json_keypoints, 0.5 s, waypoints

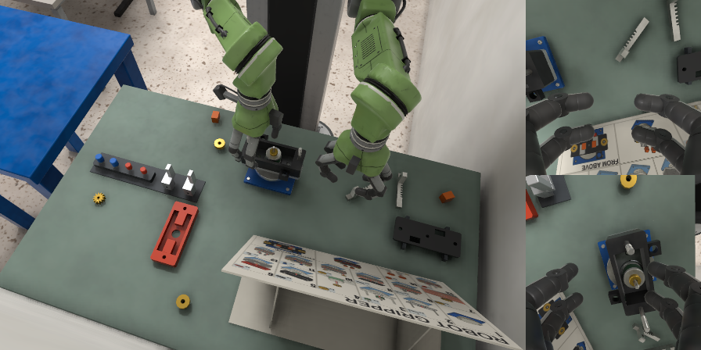R 422 55 945, 0 1 -100, -98 22 0, 73, tips 19 -45 146, 18 44 147, -18 44 147, -18 -44 146. L 452 260 949, 0 0 -100, 25 97 0, 38, tips 18 27 131, 18 -27 130, -18 -27 131, -18 27 130. Base. Camera 833 201 1603, -46 -15 -88, -30 95 -1
{"right": {"points": [421.5, 53.8, 1064.5, 467.5, 44.9, 944.6, 376.5, 65.1, 944.4], "thumb": [19.0, -44.8, 146.3], "index": [18.4, 44.4, 146.6], "middle": [-18.4, 44.1, 146.6], "ring": [-18.4, -43.8, 146.4]}, "left": {"points": [451.5, 260.2, 1069.3, 459.0, 288.0, 949.3, 444.7, 232.1, 949.3], "thumb": [18.4, 26.9, 130.8], "index": [18.4, -26.7, 130.5], "middle": [-18.4, -27.0, 130.9], "ring": [-18.4, 27.3, 130.5]}, "base": [0.0, 0.0, 0.000]}

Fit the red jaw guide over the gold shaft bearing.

{"right": {"points": [513.6, -46.5, 1099.6, 542.9, -88.4, 979.6, 483.7, -5.0, 979.6], "thumb": [19.0, -49.1, 146.2], "index": [18.4, 49.3, 146.2], "middle": [-18.4, 48.6, 146.4], "ring": [-18.4, -48.4, 146.2]}, "left": {"points": [451.7, 260.8, 1069.8, 459.1, 288.6, 949.8, 444.9, 232.7, 949.8], "thumb": [18.4, 26.8, 131.0], "index": [18.4, -26.6, 130.5], "middle": [-18.4, -26.8, 130.8], "ring": [-18.4, 27.6, 130.8]}, "base": [0.1, 0.1, 0.000]}
